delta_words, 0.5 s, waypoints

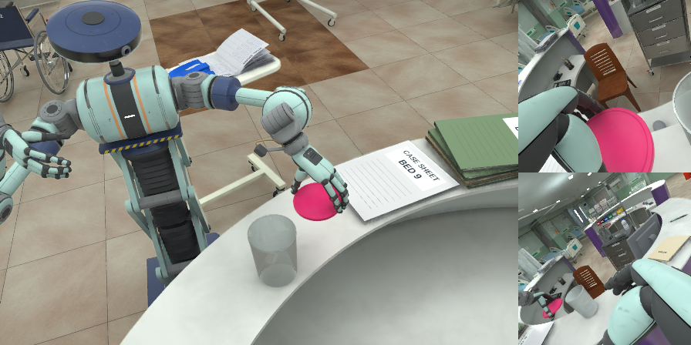R -532 590 831, 86 41 29, 31 4 -95, 96, tips 15 -12 123, 21 106 124, 4 106 125, -13 107 122. L 51 768 777, -1 100 -1, -82 0 58, 96, tips 16 16 121, 22 -112 121, 4 -112 123, -13 -107 121. Camera 2011, -8 65 76, 99 12 0

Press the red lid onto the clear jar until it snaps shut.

R right 0 tipaway 0 L left 82 up 45 near 73 tipnear 1 cw 4 close 1t496461503i498531506m502514502r502512503
